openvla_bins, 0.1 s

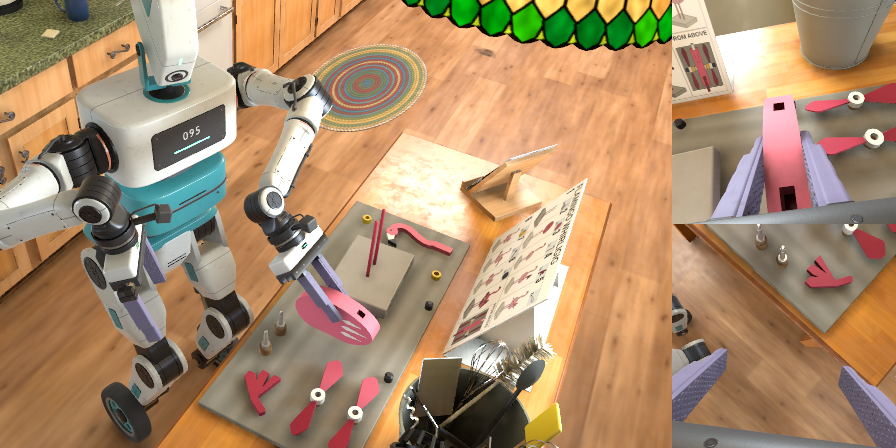R -327 147 1230, 17 71 68, 13 67 -73, 128. L 8 168 1352, 56 79 24, -48 55 -69, 36. Base. Camera 1148, 9 -75 -66

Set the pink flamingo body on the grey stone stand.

128 128 128 128 128 128 255 133 111 123 127 145 143 0 128 128 128
